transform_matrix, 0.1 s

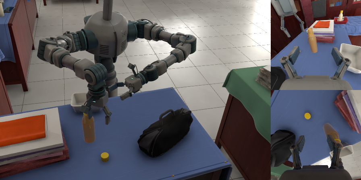R 647 -315 183, -1 1 -100, -77 -63 0, 70. L 523 -181 182, 12 -98 -19, -98 -9 -16, 96. Base. Camera 1418 -605 922, -70 42 -59, 49 87 3
right matrix: 0.633 -0.774 -0.007 0.647 -0.774 -0.633 0.005 -0.315 -0.008 0.002 -1.000 0.183; gripper: 0.070
left matrix: -0.137 -0.984 0.117 0.523 -0.201 -0.088 -0.976 -0.181 0.970 -0.157 -0.186 0.182; gripper: 0.096
base: 0.000 0.000 0.000

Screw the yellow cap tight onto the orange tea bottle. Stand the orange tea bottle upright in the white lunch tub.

right matrix: 0.556 -0.831 0.005 0.673 -0.831 -0.556 0.008 -0.315 -0.004 -0.008 -1.000 0.141
left matrix: -0.031 -0.972 0.232 0.533 -0.095 -0.229 -0.969 -0.214 0.995 -0.052 -0.085 0.147
